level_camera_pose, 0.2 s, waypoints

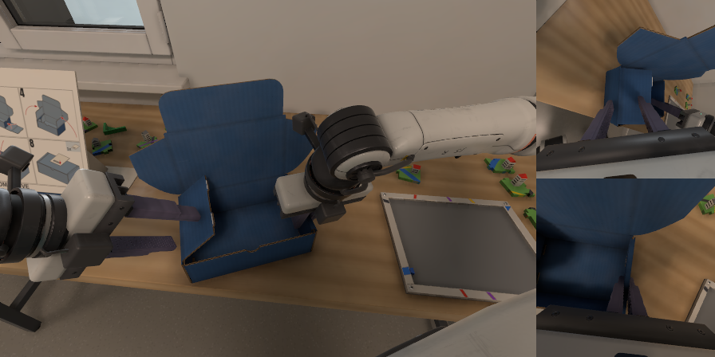R 64 409 290, -9 95 30, 96 0 27, 9. L -142 347 228, 50 74 46, 64 -67 38, 57. Base. Camera 443, 0 71 70, 100 0 0
R516602322491595530596500527009 L464587307550574546564433538057 B500500500

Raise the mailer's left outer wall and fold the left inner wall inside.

R516603323492595530596500526001 L466588309545579541575441530056
